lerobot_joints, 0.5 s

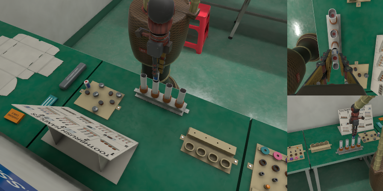R joints -27 1 38 104 0 38 -65, 443 215 222, 0 0 -100, 100 3 0, 19. Torso joints 298. Base. Camera 895 424 787, -47 -29 -84, -50 86 -2
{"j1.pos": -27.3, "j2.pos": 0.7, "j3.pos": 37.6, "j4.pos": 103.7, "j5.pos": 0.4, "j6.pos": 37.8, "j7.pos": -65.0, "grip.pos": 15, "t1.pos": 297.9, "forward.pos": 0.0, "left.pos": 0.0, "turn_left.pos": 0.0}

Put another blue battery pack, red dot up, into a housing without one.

{"j1.pos": -27.4, "j2.pos": 1.5, "j3.pos": 38.3, "j4.pos": 103.6, "j5.pos": 0.4, "j6.pos": 36.6, "j7.pos": -65.0, "grip.pos": 7, "t1.pos": 297.9, "forward.pos": 0.1, "left.pos": 0.2, "turn_left.pos": 0.0}
